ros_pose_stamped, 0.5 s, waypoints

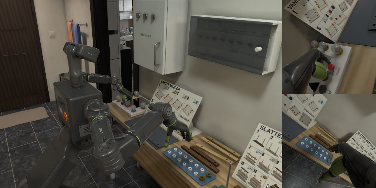R 321 -442 208, -1 0 -100, 100 -1 -1, 96, tips 15 -12 123, 21 106 124, 4 106 125, -13 107 122, -28 104 102. L 502 311 54, -1 1 -100, -81 59 1, 9, tips 15 -29 124, 15 -63 125, 7 -45 63, -10 -42 56, -22 -41 51. Base. Camera -329 -1118 831, 51 77 -38, 83 -56 0
right_pose: {position: {x: 0.3210, y: -0.4419, z: 0.2076}, orientation: {x: -0.710, y: -0.704, z: 0.003, w: 0.005}}
right_gripper: {position: 0.0960}
right_thumb: {thumb_x: 0.0150, thumb_y: -0.0120, thumb_z: 0.1231}
right_index: {index_x: 0.0211, index_y: 0.1057, index_z: 0.1242}
right_middle: {middle_x: 0.0040, middle_y: 0.1062, middle_z: 0.1253}
right_ring: {ring_x: -0.0125, ring_y: 0.1067, ring_z: 0.1216}
right_little: {little_x: -0.0282, little_y: 0.1044, little_z: 0.1022}
left_pose: {position: {x: 0.5017, y: 0.3108, z: 0.0536}, orientation: {x: 0.452, y: -0.892, z: -0.006, w: 0.005}}
left_gripper: {position: 0.0093}
left_thumb: {thumb_x: 0.0153, thumb_y: -0.0295, thumb_z: 0.1238}
left_index: {index_x: 0.0152, index_y: -0.0630, index_z: 0.1249}
left_middle: {middle_x: 0.0067, middle_y: -0.0447, middle_z: 0.0628}
left_ring: {ring_x: -0.0100, ring_y: -0.0424, ring_z: 0.0562}
left_little: {little_x: -0.0217, little_y: -0.0414, little_z: 0.0513}
base: {forward: 0.0000, left: 0.0000, turn_left: 0.000}

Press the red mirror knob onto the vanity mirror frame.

right_pose: {position: {x: 0.3211, y: -0.4418, z: 0.2076}, orientation: {x: -0.710, y: -0.704, z: 0.003, w: 0.006}}
right_thumb: {thumb_x: 0.0149, thumb_y: -0.0119, thumb_z: 0.1231}
left_pose: {position: {x: 0.5016, y: 0.3113, z: 0.0508}, orientation: {x: 0.452, y: -0.892, z: -0.006, w: 0.005}}
left_gripper: {position: 0.0000}
left_thumb: {thumb_x: 0.0159, thumb_y: -0.0399, thumb_z: 0.1209}
left_index: {index_x: 0.0166, index_y: -0.0532, index_z: 0.1220}
left_middle: {middle_x: 0.0066, middle_y: -0.0447, middle_z: 0.0627}
left_ring: {ring_x: -0.0104, ring_y: -0.0419, ring_z: 0.0566}
left_little: {little_x: -0.0212, little_y: -0.0410, little_z: 0.0517}
base: {forward: -0.0002, left: 0.0001, turn_left: 0.000}
